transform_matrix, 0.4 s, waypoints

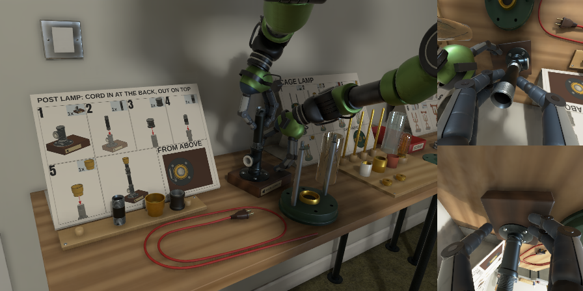R 606 -164 62, 12 42 -90, -93 -25 -25, 60, tips 0 -39 145, 12 39 147, -12 38 147. L 587 -97 188, 0 -19 -98, -4 98 -19, 17, tips 0 18 145, 12 -17 145, -12 -17 146. Base. Camera -103 413 451, 81 -46 -36, -48 -88 5
right matrix: 0.333 -0.935 0.124 0.606 -0.872 -0.255 0.418 -0.164 -0.359 -0.247 -0.900 0.062; gripper: 0.060; thumb: 0.000 -0.039 0.145; index: 0.012 0.039 0.147; middle: -0.012 0.038 0.147
left matrix: -0.999 -0.042 0.004 0.587 -0.042 0.982 -0.185 -0.097 0.004 -0.185 -0.983 0.188; gripper: 0.017; thumb: 0.000 0.018 0.145; index: 0.012 -0.017 0.145; middle: -0.012 -0.017 0.146
base: 0.000 0.000 0.000

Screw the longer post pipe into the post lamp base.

right matrix: 0.340 -0.931 0.131 0.602 -0.869 -0.257 0.423 -0.163 -0.360 -0.258 -0.896 0.054; gripper: 0.068; thumb: 0.000 -0.039 0.146; index: 0.012 0.056 0.148
left matrix: -0.461 0.874 -0.153 0.589 0.887 0.454 -0.081 -0.099 -0.002 -0.174 -0.985 0.188; gripper: 0.002; thumb: 0.000 0.004 0.139; index: 0.012 -0.009 0.143; middle: -0.012 -0.008 0.143
